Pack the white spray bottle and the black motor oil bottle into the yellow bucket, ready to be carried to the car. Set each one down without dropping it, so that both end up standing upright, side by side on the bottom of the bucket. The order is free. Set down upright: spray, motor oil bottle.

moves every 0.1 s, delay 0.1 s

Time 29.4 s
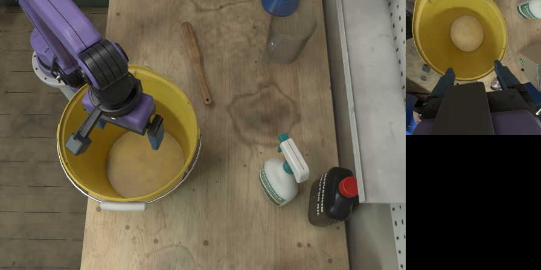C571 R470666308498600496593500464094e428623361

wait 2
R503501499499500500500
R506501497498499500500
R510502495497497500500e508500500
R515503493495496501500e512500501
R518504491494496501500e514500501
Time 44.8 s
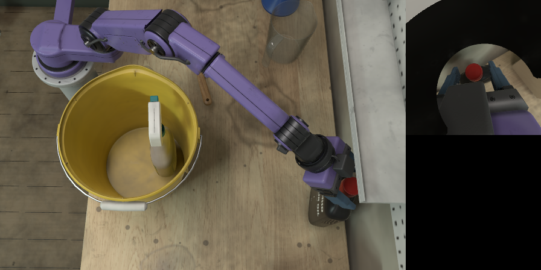C571 R579697290569567472462500407038e487648347

R500500501500500500462
hold
hold
hold
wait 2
R493495500e496497503
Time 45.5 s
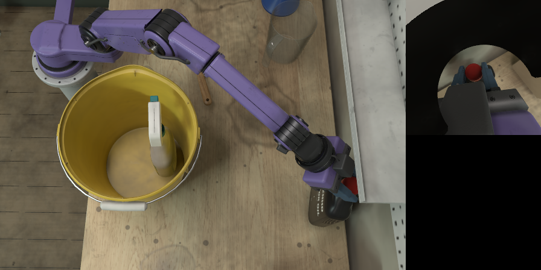C571 R579697290569567471462500407038e487648347

R485488500e489491506
R477477499500499499500
R471469500499499498500
R465464500499499498500
R462461500500499498500
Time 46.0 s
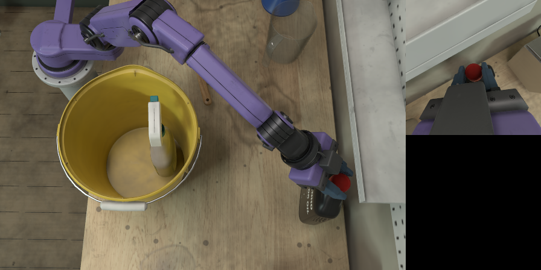C571 R567687291570566472463500407038e476638352

R462460500500498498500
R463460501
R464459500499499500500
R465458501500499500500
R465457501500499500500
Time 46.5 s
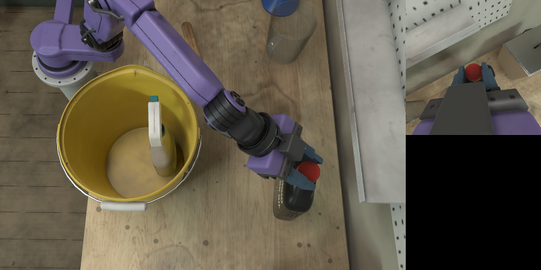C571 R546665291572565474466500406038e461628358

R465457501500498501500
R464457501500498501500
R464459502
R464460502500499500500
R463460502500498500500
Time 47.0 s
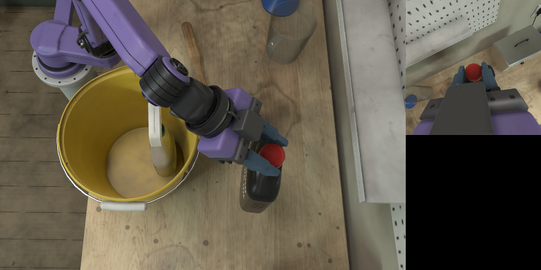C571 R528645292571566477468500405038e453625360

R461462503500498500500
R459465505500498500500
R457469505500497500500
R454472506500497500500
R451478507500497500500
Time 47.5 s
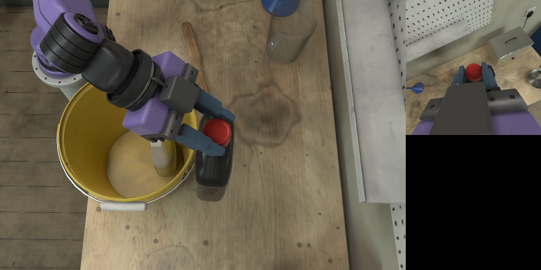C571 R506625294572567480473500404038e445624359

R450485509500497500500
R449494510500497501500e489498509
R450504512500496501500
R456514512500496500500
R465521511500497500500
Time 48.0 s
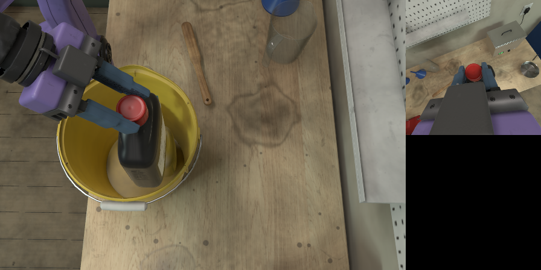C571 R476620300572568484479500402038e437623364

R476522510500497500500
R484519507
R492510504
hold
R500499500
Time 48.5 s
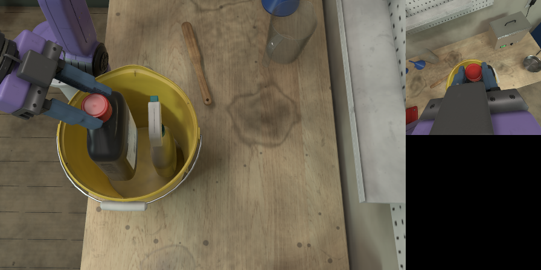C571 R466630304573568487482500402038e438623370

hold
R500500500
R498507502500499500500
R496516505
R494526508500498499500
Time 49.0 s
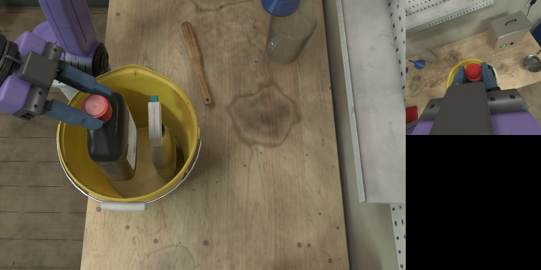C571 R466632305573568487483500401038e438623372

R492534510
R491542511501498500500
R492547513501497500500
R493549513500497500500
R494549513500497500500
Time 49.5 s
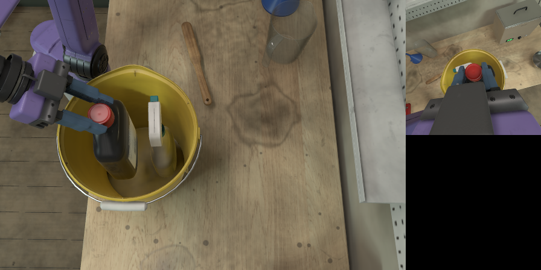C571 R462655311574566491488500401038e442625380

R496549512
R497549510500498501500
R498545507500498501500
R499540505
R499531504
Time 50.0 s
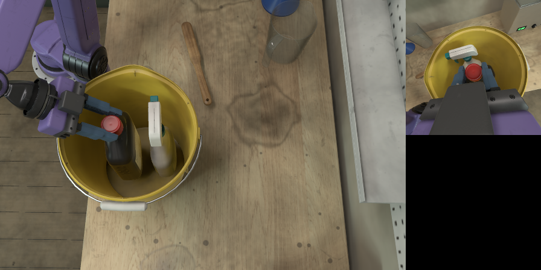C571 R460683316574567493491500400038e443625379

R499523502
R499517501
R499513501
R499510500
R500507499
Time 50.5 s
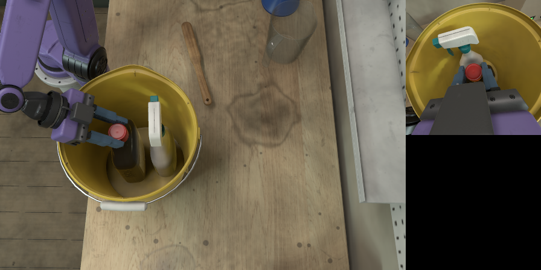C571 R460695317574567493491500400038e441624375

R500502500
hold
R500501500
hold
R500499500
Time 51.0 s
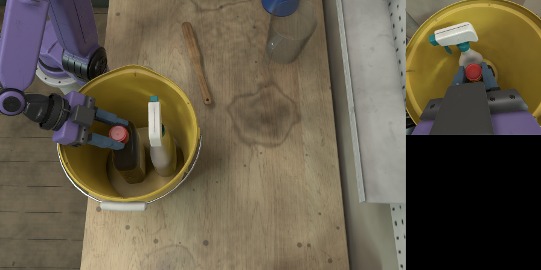C571 R460696317574567493491500400038e441624374

hold
hold
hold
hold
hold
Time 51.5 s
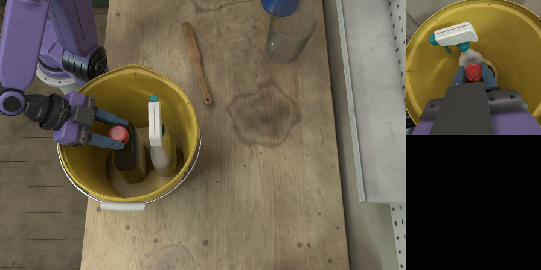C571 R460696317574567493491500400038e441624374

hold
hold
R499499500500500500531
R500500500
hold
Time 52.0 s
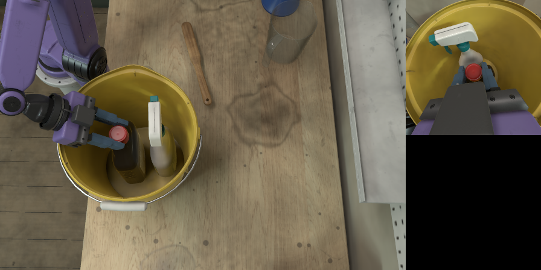C571 R460696317574567493491500400038e441624374

hold
hold
R497496500
R493490501
R489481501
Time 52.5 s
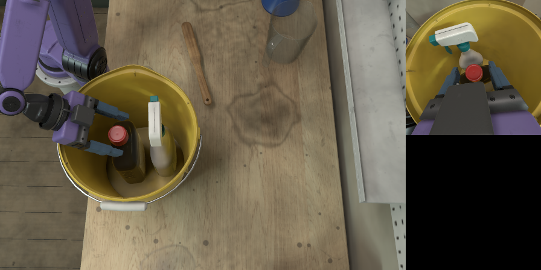C571 R459694317574567493491500400069e441624375

R484473500500499500525
R478467498500500501500
R475462498
R474462500
R476466504
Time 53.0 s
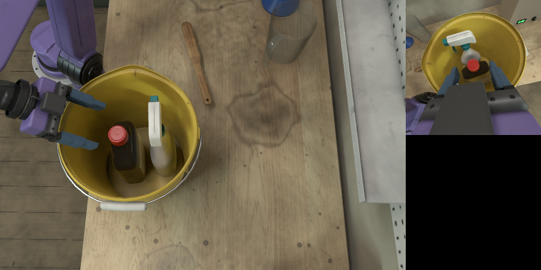C571 R448677317573568493491499400094e444625375

R481473505500499499500
R486480504500499498500
R492488503
hold
hold
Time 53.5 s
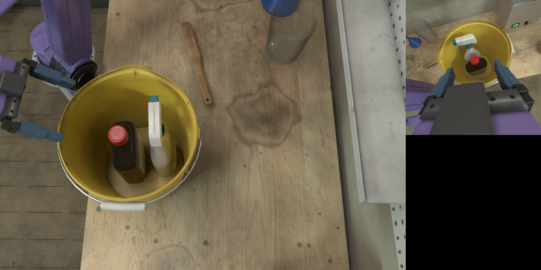C571 R440666319574567493492500400094e444625371

R500500500
hold
hold
hold
hold
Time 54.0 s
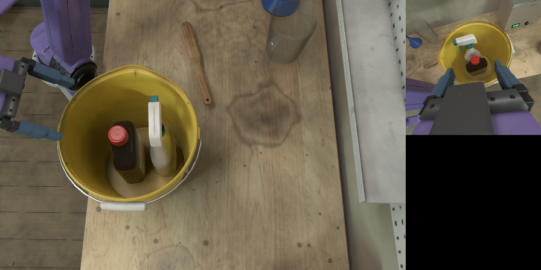C571 R440666319574567494492500400094e444625371

hold
hold
hold
hold
hold
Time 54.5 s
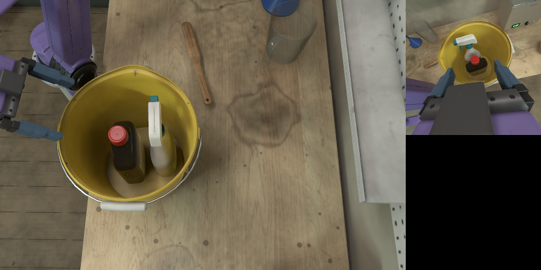C571 R440666319574567494492500400094e444625371

done
